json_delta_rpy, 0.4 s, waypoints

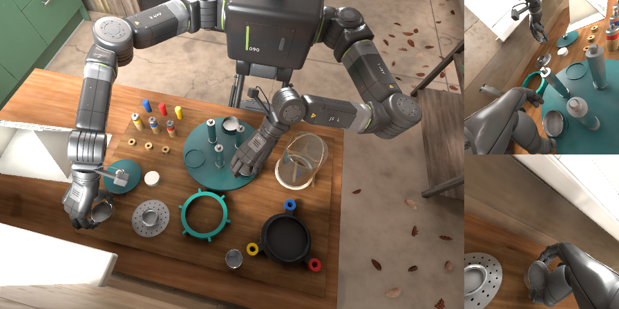R 740 -352 72, 0 0 -100, 95 -30 0, 52, tips 15 11 124, 24 79 125, 6 78 125, -10 40 64, -21 39 57. L 512 13 83, 1 2 -100, -80 60 0, 73, tips 15 -2 124, 24 -91 125, 6 -91 125, -10 -40 66, -22 -39 60. Base. Camera 828 25 755, -44 -8 -89, -21 98 1

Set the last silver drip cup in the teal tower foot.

{"right": {"position": {"x": -76.8, "y": 65.2, "z": 14.6}, "rotation": {"roll": -0.2, "pitch": 0.2, "yaw": 11.0}, "grip": 0.38, "thumb": {"thumb_x": 0.4, "thumb_y": 11.3, "thumb_z": -0.8}, "index": {"index_x": 0.0, "index_y": -6.9, "index_z": 0.0}, "middle": {"middle_x": 0.0, "middle_y": -7.1, "middle_z": -1.2}, "ring": {"ring_x": 0.0, "ring_y": 0.0, "ring_z": -4.8}, "little": {"little_x": 0.1, "little_y": 0.8, "little_z": -3.5}}, "left": {"position": {"x": -0.2, "y": 0.0, "z": 0.1}, "thumb": {"thumb_x": 0.1, "thumb_y": -0.1, "thumb_z": 0.0}, "index": {"index_x": 0.0, "index_y": -0.2, "index_z": 0.0}, "middle": {"middle_x": 0.0, "middle_y": 0.2, "middle_z": 0.0}, "ring": {"ring_x": 0.0, "ring_y": 0.1, "ring_z": -0.4}, "little": {"little_x": 0.2, "little_y": 0.0, "little_z": 0.1}}}
